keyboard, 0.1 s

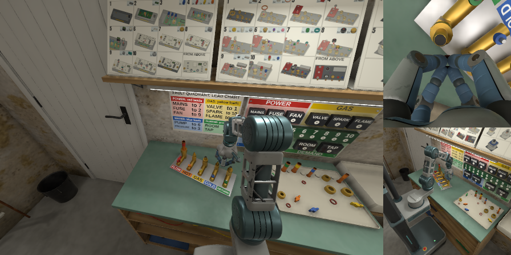R 192 661 512, 0 100 0, -91 0 42, 7, tips 0 -13 158, 14 0 158, 0 13 158, -12 0 158. Base. Camera 735, 0 61 79, 100 0 0

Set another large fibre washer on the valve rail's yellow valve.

> a6 r14 w1 e3 x7
